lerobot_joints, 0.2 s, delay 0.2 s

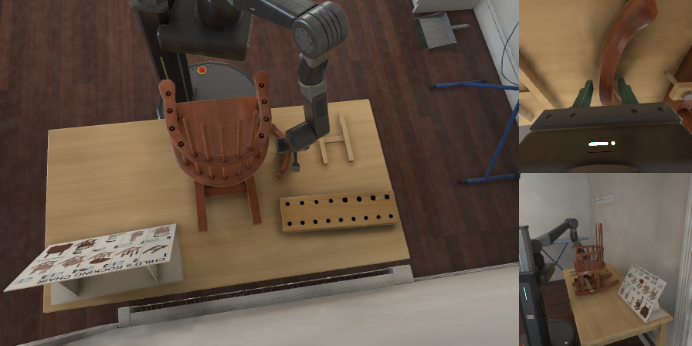R joints 45 78 77 10 36 21, 362 -361 29, -5 20 -98, -96 -26 0, 46. Torso joints 539. Base. Camera 231 -891 1303, 3 32 -95, 99 12 7
{"j1.pos": 45.0, "j2.pos": 77.6, "j3.pos": 77.1, "j4.pos": 10.2, "j5.pos": 36.0, "j6.pos": 20.8, "grip.pos": 42, "t1.pos": 538.9, "forward.pos": 0.0, "left.pos": 0.0, "turn_left.pos": 0.0}

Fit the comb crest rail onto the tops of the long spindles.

{"j1.pos": 45.0, "j2.pos": 77.7, "j3.pos": 77.1, "j4.pos": 10.0, "j5.pos": 36.1, "j6.pos": 20.5, "grip.pos": 6, "t1.pos": 538.9, "forward.pos": 0.0, "left.pos": 0.0, "turn_left.pos": 0.0}
